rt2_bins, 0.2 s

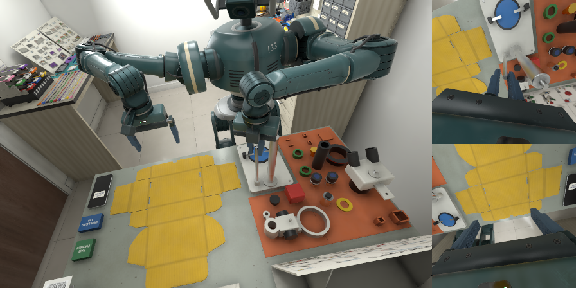R 320 -358 246, 0 0 -100, 0 -100 0, 110. L 395 -73 208, -2 1 -100, 50 87 0, 17. Base. Camera 775 -187 667, -69 0 -73, 15 98 -14

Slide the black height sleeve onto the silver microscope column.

0 128 128 128 128 128 128 0 129 127 146 127 127 131 216 128 128 128
